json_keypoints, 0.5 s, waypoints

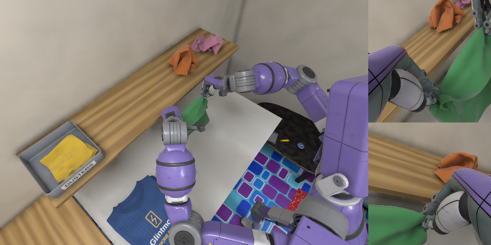R 604 -103 1181, 22 16 -96, 93 -32 16, 0, tips 14 43 124, 22 51 126, 3 49 127, -13 46 122. L 603 80 1175, 8 -23 -97, -84 51 -19, 0, tips 14 -46 123, 23 -54 127, 4 -46 123, -13 -47 122. Base. Camera 304 392 1826, 36 -42 -83, -76 -65 0
{"right": {"points": [578.4, -122.6, 1297.0, 595.0, -99.8, 1179.9, 613.7, -106.2, 1183.0], "thumb": [13.9, 43.2, 124.2], "index": [22.3, 51.2, 126.0], "middle": [3.0, 49.5, 126.6], "ring": [-13.0, 46.5, 121.9]}, "left": {"points": [593.7, 107.8, 1291.7, 595.1, 84.9, 1173.5, 611.9, 74.6, 1177.3], "thumb": [13.9, -45.7, 123.1], "index": [23.1, -53.8, 126.7], "middle": [4.2, -46.3, 123.4], "ring": [-12.7, -47.0, 121.8]}, "base": [0.0, 0.0, 0.000]}

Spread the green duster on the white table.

{"right": {"points": [589.1, -108.0, 1261.1, 606.2, -90.5, 1143.1, 623.0, -102.0, 1145.7], "thumb": [21.3, 84.8, 97.5], "index": [17.3, 22.1, 110.5], "middle": [5.7, 33.9, 117.1]}, "left": {"points": [608.7, 114.4, 1252.1, 608.5, 91.4, 1133.8, 623.8, 79.2, 1137.9], "thumb": [21.6, -84.3, 97.5], "index": [17.2, -22.2, 110.5], "middle": [4.7, -37.4, 117.5], "ring": [-12.7, -46.9, 121.8]}}
